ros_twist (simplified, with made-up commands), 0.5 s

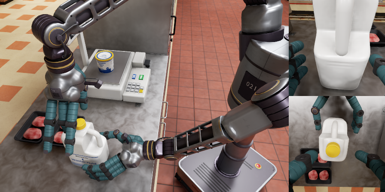R 930 -296 323, 0 -1 -100, 69 72 0, 96, tips 0 -64 232, 37 164 207, 0 60 235, -37 164 206. L 900 -267 77, 70 -67 -27, -69 -73 1, 164, tips 0 99 232, 37 -94 235, 0 -94 235, -37 -94 235. Camera 1039 294 921, -44 -60 -67, -81 59 0

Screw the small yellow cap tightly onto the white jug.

right_twist: {linear: {x: -0.094, y: 0.012, z: 0.078}, angular: {x: 0.00, y: 0.00, z: 0.00}}
right_gripper: {position: 0.095}
right_thumb: {thumb_x: 0.000, thumb_y: 0.000, thumb_z: 0.000}
right_index: {index_x: 0.000, index_y: 0.000, index_z: 0.000}
right_middle: {middle_x: 0.000, middle_y: 0.000, middle_z: 0.000}
right_ring: {ring_x: 0.000, ring_y: 0.000, ring_z: 0.000}
left_twist: {linear: {x: -0.097, y: 0.090, z: 0.037}, angular: {x: 0.00, y: 0.00, z: 0.00}}
left_gripper: {position: 0.165}
left_thumb: {thumb_x: 0.000, thumb_y: -0.002, thumb_z: -0.001}
left_index: {index_x: 0.000, index_y: 0.000, index_z: 0.000}
left_middle: {middle_x: 0.000, middle_y: 0.000, middle_z: 0.000}
left_ring: {ring_x: 0.000, ring_y: 0.000, ring_z: 0.000}
